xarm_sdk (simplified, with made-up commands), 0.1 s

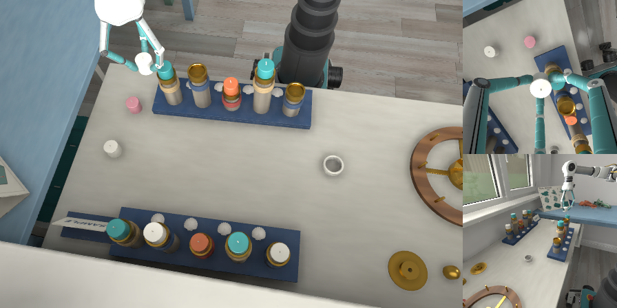R 389 -395 202, 1 -1 -100, -61 79 -1, 29, tips 0 -19 198, 19 12 199, -18 11 199. Base. Camera 812 -128 779, -38 -8 -92, -14 99 -3
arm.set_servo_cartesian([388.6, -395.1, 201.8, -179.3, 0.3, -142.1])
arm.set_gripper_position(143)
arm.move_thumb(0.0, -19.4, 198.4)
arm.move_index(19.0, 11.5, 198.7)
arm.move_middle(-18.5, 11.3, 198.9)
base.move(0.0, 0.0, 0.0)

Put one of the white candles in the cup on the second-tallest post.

arm.set_servo_cartesian([368.7, -324.7, 214.5, -179.9, 0.2, -146.1])
arm.set_gripper_position(70)
arm.move_thumb(0.0, 0.2, 191.6)
arm.move_index(-9.0, -4.5, 187.6)
arm.move_middle(9.5, -4.8, 187.9)
base.move(0.0, -0.1, 0.0)
